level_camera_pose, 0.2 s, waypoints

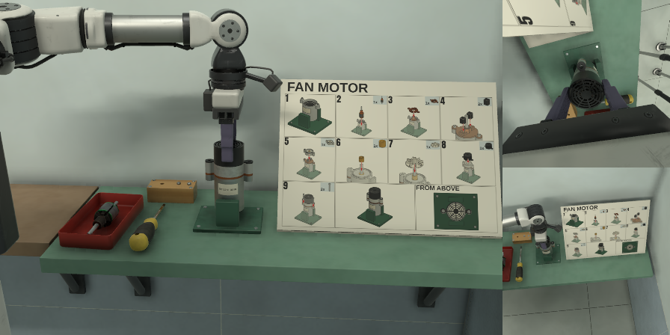R -41 322 985, 0 100 0, -6 0 -100, 57. Camera 472, 0 34 94, 100 0 0
R490581496500600500494500400057

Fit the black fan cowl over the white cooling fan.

R490581496500600500494500400075
